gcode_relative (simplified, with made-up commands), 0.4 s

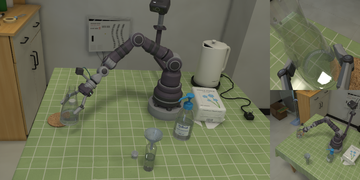R 423 162 125, 64 54 -55, 70 -70 14, 62. Camera 310 964 680, -14 -85 -50, -99 11 9

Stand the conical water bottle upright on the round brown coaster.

G91 G1 X39.8 Y-51.4 Z-5.0 A3.3 B4.1 C-15.2 S53.2
